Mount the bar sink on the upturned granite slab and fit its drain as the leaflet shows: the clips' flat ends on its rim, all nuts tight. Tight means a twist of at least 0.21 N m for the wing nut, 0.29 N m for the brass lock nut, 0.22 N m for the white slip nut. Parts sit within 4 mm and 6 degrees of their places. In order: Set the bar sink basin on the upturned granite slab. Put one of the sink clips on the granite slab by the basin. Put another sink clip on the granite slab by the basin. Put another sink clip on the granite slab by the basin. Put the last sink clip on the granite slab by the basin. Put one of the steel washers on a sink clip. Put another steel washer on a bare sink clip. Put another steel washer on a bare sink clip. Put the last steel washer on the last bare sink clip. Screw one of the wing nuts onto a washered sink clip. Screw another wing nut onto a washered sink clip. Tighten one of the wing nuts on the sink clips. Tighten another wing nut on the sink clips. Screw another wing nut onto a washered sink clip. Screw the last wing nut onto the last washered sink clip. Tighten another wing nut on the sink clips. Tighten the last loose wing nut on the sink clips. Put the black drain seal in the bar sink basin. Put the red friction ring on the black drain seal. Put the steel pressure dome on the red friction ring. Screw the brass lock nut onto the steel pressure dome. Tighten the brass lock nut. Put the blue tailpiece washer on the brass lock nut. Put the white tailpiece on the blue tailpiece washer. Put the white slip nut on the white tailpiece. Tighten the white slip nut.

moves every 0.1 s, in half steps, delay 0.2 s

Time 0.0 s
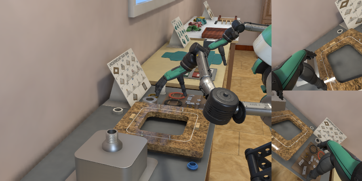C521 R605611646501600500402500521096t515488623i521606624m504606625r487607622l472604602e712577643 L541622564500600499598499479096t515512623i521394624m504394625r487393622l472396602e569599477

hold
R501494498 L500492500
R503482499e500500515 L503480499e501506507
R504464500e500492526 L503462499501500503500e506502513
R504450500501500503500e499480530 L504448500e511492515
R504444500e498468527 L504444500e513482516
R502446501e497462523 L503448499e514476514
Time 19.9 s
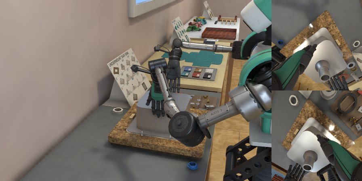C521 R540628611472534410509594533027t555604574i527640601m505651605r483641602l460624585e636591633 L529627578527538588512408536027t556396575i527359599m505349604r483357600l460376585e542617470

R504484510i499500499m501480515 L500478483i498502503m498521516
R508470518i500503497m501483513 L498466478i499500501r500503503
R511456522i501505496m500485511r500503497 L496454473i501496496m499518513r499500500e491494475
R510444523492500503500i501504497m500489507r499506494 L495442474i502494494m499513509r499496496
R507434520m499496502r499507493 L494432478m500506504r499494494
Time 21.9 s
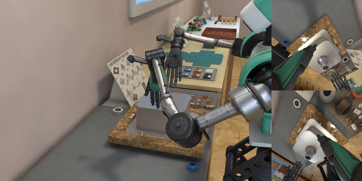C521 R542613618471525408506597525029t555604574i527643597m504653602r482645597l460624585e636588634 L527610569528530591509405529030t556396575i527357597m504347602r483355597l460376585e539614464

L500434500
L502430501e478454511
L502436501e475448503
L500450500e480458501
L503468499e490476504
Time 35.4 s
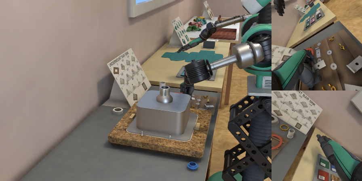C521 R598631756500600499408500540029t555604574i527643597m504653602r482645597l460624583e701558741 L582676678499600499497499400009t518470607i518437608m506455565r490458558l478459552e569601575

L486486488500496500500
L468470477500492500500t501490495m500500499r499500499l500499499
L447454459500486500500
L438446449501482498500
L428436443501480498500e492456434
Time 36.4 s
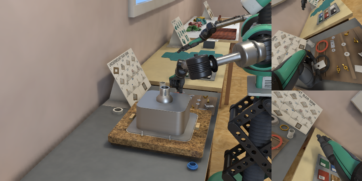C521 R598631756500600499409500540029t555604574i527643597m504653602r482645597l460624583e701558741 L560656661500600500519500402009t517470607i518437608m506455563r489457556l478458551e567587553

L431432431498478499500
L433432430498478499500e520464445
L435432426500476500500e522462446
L437432425500476500500t502489494m500500499
L440442418500476500500
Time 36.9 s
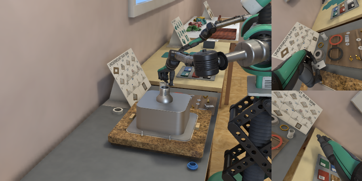C521 R598631756500600499408500540029t555604574i527643597m504653602r482645597l460624583e701558741 L543640644500600499537500407009t517470607i518437608m506455563r489457556l478458551e572579538

L442444414500476500500
L444452409498476499500
L445454407498474499500
L449456402500474500500
L454462400500474500500e539486456
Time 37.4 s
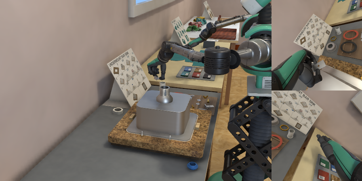C521 R598631756500600499408500540029t555604574i527643597m504653602r482645597l460624583e701558741 L528626622500600500556500417009t518470607i518437608m506455562r489457556l478458551e580575525

L459478399500474500500e541488458
L461494398498474499500
L467514394498474499500
L468526392500476500500
L471534389500474500500
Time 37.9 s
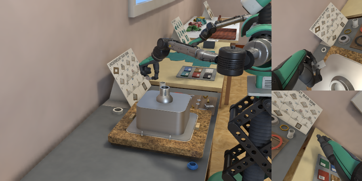C521 R598631756500600499408500540029t555604574i527643597m504653602r482645597l460624583e701558741 L517620597500600500573500432009t518470607i518437608m506455562r489457556l478458551e590573515

L473534390500474500500
L477534396498476499500
L479536407499480502500
L485552429499484502500
L492570451500488500500
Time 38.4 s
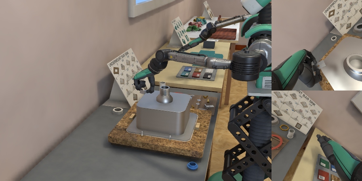C521 R598631755500600499408500540029t555604574i527643597m504653602r482645597l460624583e701558741 L510628571500600500586499449009t518470607i518437608m506455562r489457556l478458551e600575508

L494592467498492499500
L494604476
L497604481499496502500
L498590484502496501500
L499568487504496500500
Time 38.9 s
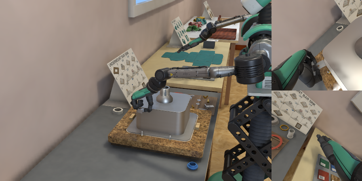C521 R598631756500600499408500540029t555604574i527643597m504653602r482645597l460624583e701558741 L508649560500600499590499456009t518470607i518437608m506455562r489457556l478458551e599578508

L498544488507498499500
L498522495e491498505
L499508497503500499500
hold
Li501507497
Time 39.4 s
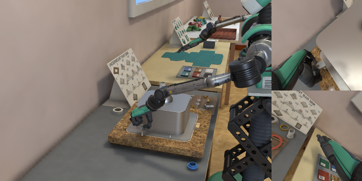C521 R598631756500600499408500540029t555604574i527643597m504653602r482645597l460624583e701558741 L507662558501600503591500458009t518470607i518437608m506455562r489457556l478458551e597579510

hold
L502502501500496500500
L503510503501488498500
L505516504501482498500
L505518504501480498500
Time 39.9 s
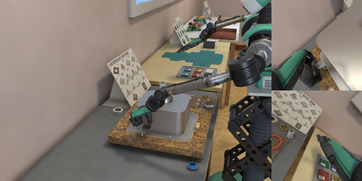C521 R598631756500600499408500540029t555604574i527643597m504653602r482645597l460624583e701558741 L507662558501600503591500459009t518470607i518436608m506455562r489457556l478458551e597580510

L505514504501484498500
L503510503
hold
hold
hold
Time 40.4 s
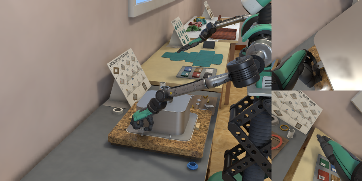C521 R598631756500600499408500540029t555604574i527643597m504653602r482645597l460624583e701558741 L508666559503600504596499471009t518470607i518436608m506455562r489457556l478458551e596580511

L498502499
L499504497
L499506497
L501506498
L500506500
L500506500
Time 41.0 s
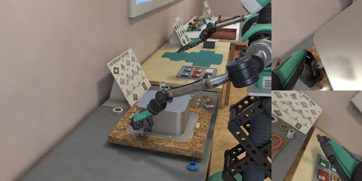C521 R598631756500600499408500540029t555604574i527643597m504653602r482645597l460624583e701558741 L508667558503600504596499471009t518470607i518436608m506455562r489457556l478458551e596581511

hold
hold
hold
L500504500
L500512500
L500518500
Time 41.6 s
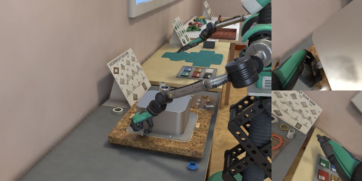C521 R598631756500600499408500540029t555604574i527643597m504653602r482645597l460624583e701558741 L508668558503600504596499471009t518470607i518436608m506455562r489457556l478458551e595581511

L500516500
L501514498
L501510498t501492496i501506499
Lt500497499i500502500
Lt500501500i500500499
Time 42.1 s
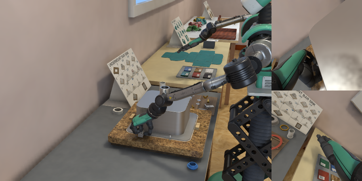C521 R598631756500600499408500540029t555604574i527643597m504653602r482645597l460624583e701558741 L508672558503600504596499471009t518470607i518436608m506455562r489457556l478458551e594582512

Lt500502500i500499499
Lt500503500i500498499
Lt500503500i500497500
Lm500501505r500501504l500500502
Lt499501500m500502507l501502505
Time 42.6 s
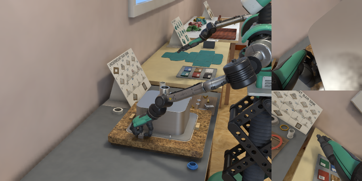C521 R598631756500600499408500540029t555604574i527643597m504653602r482645597l460624583e701558741 L508673558503600504596499471012t518472607i517435608m506455562r489457556l478458551e594582512

Lm500502508r501503504l501503506
L500496500m500500506r501501505l501501503
L500492500m500499504r500501505l500500502
L500486500m500499503r500499503l500500502
L502482501r500500502
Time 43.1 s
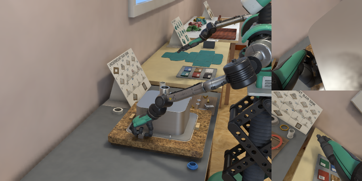C521 R598631756500600499408500540029t555604574i527643597m504653602r482645597l460624583e701558741 L508672558503600504596499471014t517474607i518433608m506457572r490460563l478460556e594582512

L501474503
L499466502l501500501
L498456495
L499456491
L499468493l500501501
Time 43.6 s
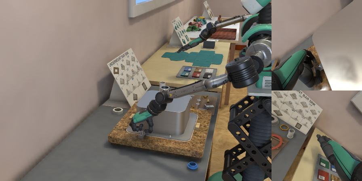C521 R598631756500600499408500540029t555604574i527643597m504653602r482645597l460624583e701558741 L508666558503600504596499471014t517474607i518433608m506456574r490460566l479460559e597580510

hold
hold
hold
hold
L503478508500502500500
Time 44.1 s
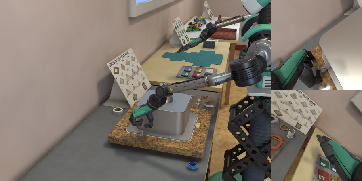C521 R598631756500600499408500540029t555604574i527643597m504653602r482645597l460624583e701558741 L508661557503600504596499471014t517474607i518433608m506456574r490460566l479461560e598579509

L507452514499504502500
L508422523499506502500
L511406526500506500500
L513396533501508498500
L514396536500508500500
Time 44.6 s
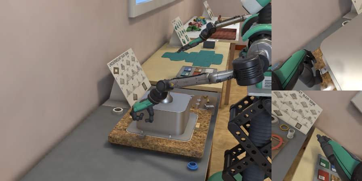C521 R598631756500600499408500540029t555604574i527643597m504653602r482645597l460624583e701558741 L509650560502600504595499468014t517474607i518433608m506456574r490460566l479461560e601577507

L519406549500512500500
L525420562500514500500
L533434580499518497500
L537438590498520499500
L541442596500522500500
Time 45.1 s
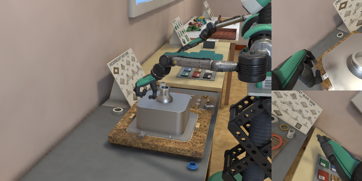C521 R598631756500600499408500540029t555604574i527643597m504653602r482645597l460624583e701558741 L514627572502600503591500459014t517474607i518433608m506456574r490460566l479461560e601575507

L544448595500524500500e469486518
L549466597500524500500
L553482599500526500500
L556504598498526499500
L555516593500524500500
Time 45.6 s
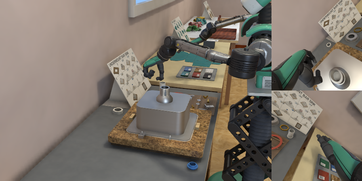C521 R598631756500600499408500540029t555604574i527643597m504653602r482645597l460624583e701558741 L525615596502600502582500442014t517474607i518433608m506456574r490460566l479461560e593572512

L559536589500524500500
L563552584500524500500e465506533
L565560580500524500500
L566562578500522500500
L569564575500524500500
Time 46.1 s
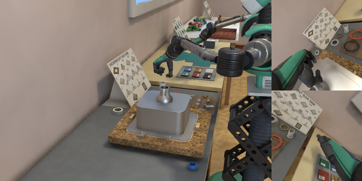C521 R598631756500600499409500540029t555604574i527643597m504653602r482645597l460624583e701558741 L540623618502600500568499426014t517474607i518433608m506456574r490460566l479461560e584574521

L572564572502524501500
L576562567501524503500
L580562564500522500500
L582562563500522500500e470528553
L581562561500522500500
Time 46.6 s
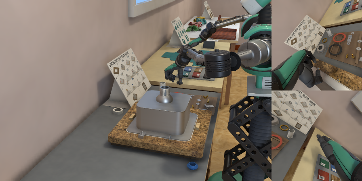C521 R598631756500600499408500540029t555604574i527643597m504653602r482645597l460624583e701558741 L558639636501600500551499414014t517474607i518433608m506456574r490460566l479461560e575581532

L585562558501524503500
L586564554501524503500
L587564552502522501500
L588562550500522500500e488546566
L590562549500522500500e494548569
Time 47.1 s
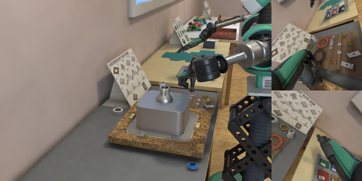C521 R598631756500600499408500540029t555604574i527643597m504653602r482645597l460624583e701558741 L579655651501600499533499406014t517474607i518433608m506456574r490460566l479461560e570591547

L589560547499522502500e500550569
L581558541502520501500e508550561
L568550536502516501500e509542553
L550540525502512501500
L535528516500508500500
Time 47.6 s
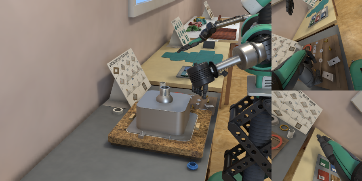C521 R598631756500600499408500540029t555604574i527643597m504653602r482645597l460624583e701558741 L600670662500600499516499401014t517474607i518433608m506456574r490460566l479461560e570603563

L517516507500504500500
hold
hold
L500498500
hold
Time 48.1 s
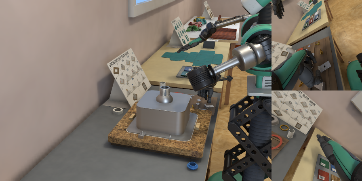C521 R598631756500600499408500540029t555604574i527643597m504653602r482645597l460624583e701558741 L606675665500600499511499401014t517474607i518433608m506456574r490460566l479461560e571606567

L502506501
L504520500500502500500
L504536500
L503544499
L503542499
L501532498
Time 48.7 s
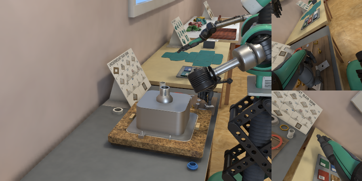C521 R598631756500600499408500540029t555604574i527643597m504653602r482645597l460624583e701558741 L606681665500600499510499401014t517474607i518433608m506456574r490460566l479461560e573609567

L499518497
hold
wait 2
L500498500
L501494498t500498502i500503500
L500492500t500493501i500505500
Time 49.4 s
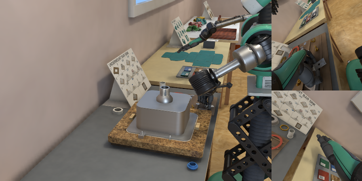C521 R598631756500600499408500540029t555604574i527643597m504653602r482645597l460624583e701558741 L607685665500600499510499400013t517473605i518433608m506456574r490460566l479461560e574611567

L500494500t500490500i500505500
Lt501498500i501505500
Lt501500498i501504498l500500499
Lt501497496i501508496m500500497r500500497l501500498
Lt500492495i501508495l501500497
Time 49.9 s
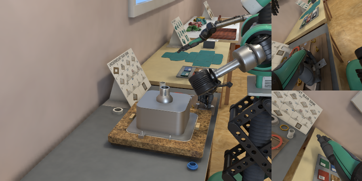C521 R598631756500600499408500540029t555604574i527643597m504653602r482645597l460624583e701558741 L607684665500600499510499401009t517470608i518436609m506456574r490460566l479461560e574611567

L500496500m500500497r500500497
L500492500t501490496i502509496m500500497r500500497l501500497
L500486500m500500497r500500497
L500482500m500500497r500500497l501499498e492486499
L500474500m500500497r500500497l500500498e489482500
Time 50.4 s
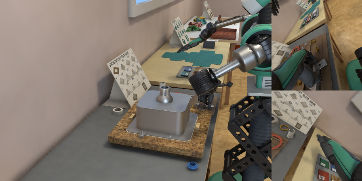C521 R598631756500600499408500540029t555604574i527643597m504653602r482645597l460624583e701558741 L607683665500600499510499401009t518471607i518437608m506456570r490460561l479461556e573610567

L500468500
L500466500t500490495m500500497r499499498l500500498
L500472500
L500484500
Lm500499498r500499499l500499499
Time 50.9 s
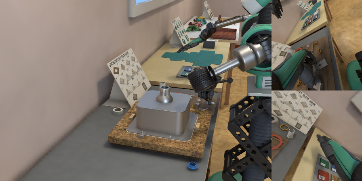C521 R598631756500600499408500540029t555604574i527643597m504653602r482645597l460624583e701558741 L607676665500600499510499401009t518471607i518437608m506456565r490460558l479461553e571606567

L502498501
hold
Lr500499499l500499499
L492492493
L480478481
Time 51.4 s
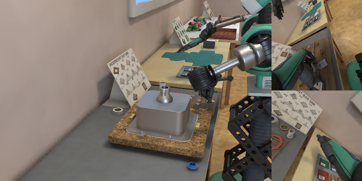C521 R598631756500600499408500540029t555604574i527643597m504653602r482645597l460624583e701558741 L607675665500600499510499401010t517471607i518437608m506455563r490458557l478459551e571606567

L461460467
L444448456
L435438446e488428428
L431432442
L430428437
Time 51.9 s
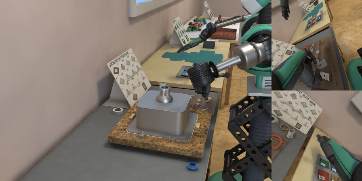C521 R598631756500600499408500540029t555604574i527643597m504653602r482645597l460624583e701558741 L597665657500600500510500401010t517471607i518437608m506455563r490458556l478459551e569596555

L428428437
L429428435
L432428434
L433428432
L434428428500498500500
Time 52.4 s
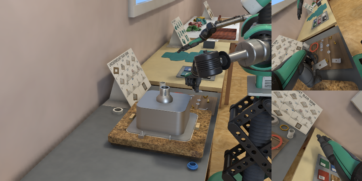C521 R598631756500600499408500540029t555604574i527643597m504653602r482645597l460624583e701558741 L579647641500600500510500400010t517471607i518437609m506455563r490458556l478459551e574579535

L437428427500494500500
L440430424498486499500e555476438
Re502506501 L441432420498478499500e559478440
L441436416498470499500
L445442411499466497500
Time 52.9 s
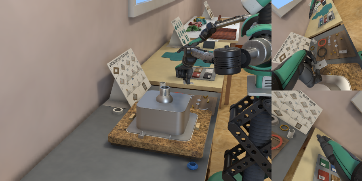C521 R598631756500600499408500540029t555604574i527643597m504653602r482645597l460624583e702558741 L564630623499600500519500402010t517471607i518437609m506455563r490458556l478459551e587572517

L449440408500464500500
L452446405500462500500
L456452405498464499500
L460464402498464499500
L463484399498464499500
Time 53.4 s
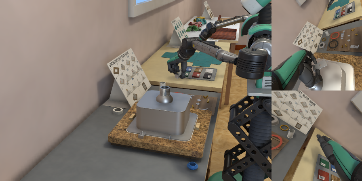C521 R598631756500600499408500540029t555604574i527643597m504653602r482645597l460624583e702559741 L551616600500600501547501412010t517471607i518437609m506455563r490458556l478459551e604573505

L466506396498462499500
L470526393498462499500
Re500500500 L474540393498462499500e567520484
L476548393498464499500e564520487
L478550399499466502500e559514492
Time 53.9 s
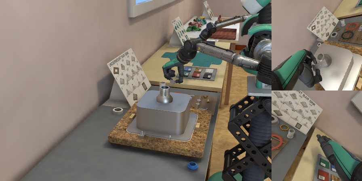C521 R598631756500600499408500540029t555604574i527643597m504653602r482645597l460624583e702559741 L543618574500600500573500431010t517471607i518437609m506455563r490458556l478459551e621576499

L481554402500468500500t502491496i501510495r500499500l500499500e552508495
L485558419500472500500e536504495
L490570438498480499500e520502497
L493584458497486501500e508500497
L495602470497490501500e494500498
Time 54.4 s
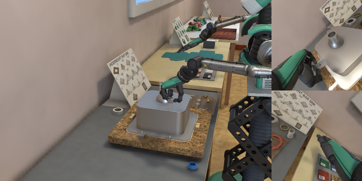C521 R598631756500600499408500540029t555604574i527643597m504653602r482645597l460624583e702559741 L539632552500600500588500452010t519471607i518437608m506455563r490457556l478458551e632578498

L496604479499492502500e486500498
L499598482e478498502
L499578487502496501500e478500500
L498556488
L499534493
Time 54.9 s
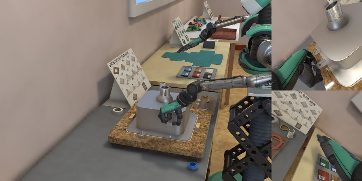C521 R598631756500600499409500540029t555604574i527643597m504653602r482645597l460624583e702559741 L538657547500600500590500457010t519471607i518437608m506455563r490457556l478458551e629578498

L501514498500498500500t499490495
hold
hold
hold
L500508500500494500500
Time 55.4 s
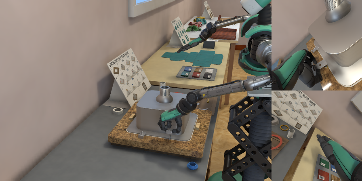C521 R598631756500600499408500540029t555604574i527643597m504653602r482645597l460624583e702559741 L538661546500600500591500459010t519471607i518437608m506455563r490457556l478458551e627578499

L501516503500488500500
L503520503498484499500
L502518505498484499500
L501514503
L501508503500496500500
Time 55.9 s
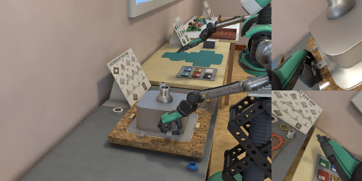C521 R598631756500600499408500540029t555604574i527643597m504653602r482645597l460624583e702559741 L538665546501600500595499468010t518471607i518437608m506455563r490457556l478458551e626579499

hold
L500500500
hold
Lt499491496
hold
hold
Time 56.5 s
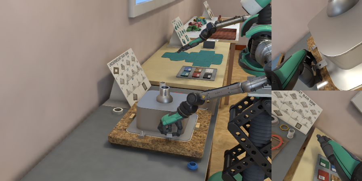C521 R598631756500600499408500540029t555604574i527643597m504653602r482645597l460624583e702559741 L538666546501600500595499469010t518471607i518437608m506455563r490457556l478458551e625579499

L502502501
L503504499
L502506501
L500506500
L500506500
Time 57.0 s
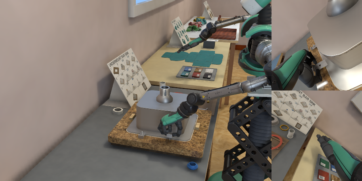C521 R598631756500600499408500540029t555604574i527643597m504653602r482645597l460624583e702559741 L538666546501600500595499469010t517471607i518437608m506455563r490457556l478458551e625579499

L501506498
hold
hold
hold
L500506500
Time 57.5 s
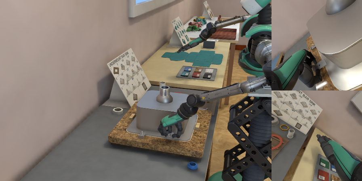C521 R598631756500600499408500540029t555604574i527643597m504653602r482645597l460624583e702559741 L538667546501600500595499469010t517471607i518437608m506455563r490457556l478458551e624579499

L500514500
L500518500
L501516498
L501514498e488492502
L501512496t500493497i502507497e488492502
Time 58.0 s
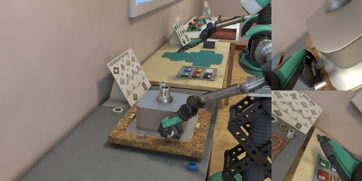C521 R598631756500600499409500540029t555604574i527643597m504653602r482645597l460624583e702559741 L538670547501600500595499469010t518471607i518437608m506455563r490457556l478458551e623579499

Lt500498499i501503499
Lt500501500i500499500
Lt500502501i499499500
Lt500503501i499498500
Lt499503500i499498500
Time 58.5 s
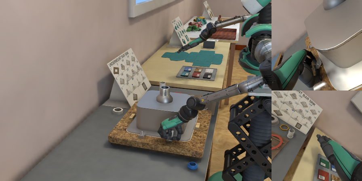C521 R598631756500600499408500540029t555604574i527643597m504653602r482645597l460624583e702559741 L538671546501600499595499469011t518471607i518436608m506455563r490457556l478458551e621578500

Lt500503500i500497500
Lt500501500m500501503r500501502l500501501
Lm500501506r500502504l501502505
L499496502t500499499m500500506r500501503l500501503
L500494500m500500506r500501506l501501505
